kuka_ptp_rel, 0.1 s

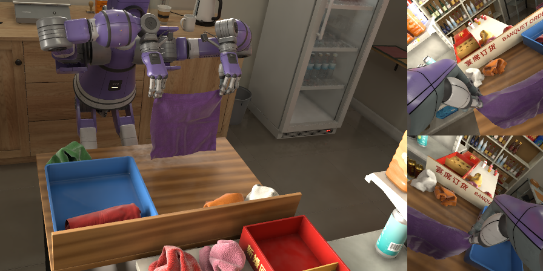R joints 152 19 -84 113 85 -94 95, 446 43 293, 0 5 -100, 100 -1 0, 0, tips 14 43 125, 20 51 126, 4 50 126, -12 47 122. L joints 151 78 -84 123 90 -87 46, 448 284 292, 1 -5 -100, -100 1 -1, 0, tips 16 -42 126, 22 -53 127, 4 -46 125, -13 -47 122. Torso joints 341. Base. Camera 1634 -404 927, -75 41 -52, 39 91 16

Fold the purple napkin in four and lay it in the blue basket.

L: GRIP(0.2)
